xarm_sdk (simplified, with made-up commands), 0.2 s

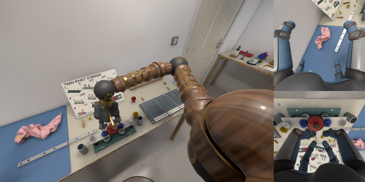R 492 -51 192, 18 8 -98, 69 70 18, 38, tips 0 -29 179, 29 0 179, 0 29 179, -28 0 179. L 555 537 310, 66 -53 -54, -56 -82 12, 195, tips 0 110 179, 110 0 179, 0 -110 179, -110 0 179. Base. Camera 107 -37 754, 64 -35 -68, -48 -88 0
right.set_servo_cartesian([492.0, -51.4, 192.0, 169.4, 3.9, 135.0])
right.set_gripper_position(165)
right.move_thumb(0.0, -28.8, 178.6)
right.move_index(28.6, -0.1, 178.7)
right.move_middle(0.2, 28.7, 178.5)
right.move_ring(-28.3, 0.2, 178.6)
left.set_servo_cartesian([555.3, 536.6, 309.7, 167.4, -56.7, -24.1])
left.set_gripper_position(850)
left.move_thumb(0.0, 109.8, 178.8)
left.move_index(109.8, 0.0, 178.8)
left.move_middle(0.0, -109.7, 178.8)
left.move_ring(-109.8, 0.0, 178.8)
base.move(0.0, 0.0, 0.0)

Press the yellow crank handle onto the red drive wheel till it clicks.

right.set_servo_cartesian([527.2, -31.7, 204.7, 162.9, 5.9, 134.1])
right.set_gripper_position(167)
right.move_thumb(0.0, -28.9, 178.5)
right.move_index(28.1, -0.1, 178.7)
right.move_middle(0.2, 28.9, 178.5)
right.move_ring(-28.2, 0.3, 178.7)
left.set_servo_cartesian([555.5, 536.6, 309.9, 167.4, -56.7, -24.0])
left.move_index(109.9, 0.0, 178.8)
left.move_middle(0.0, -109.9, 178.8)
left.move_ring(-109.9, 0.0, 178.8)
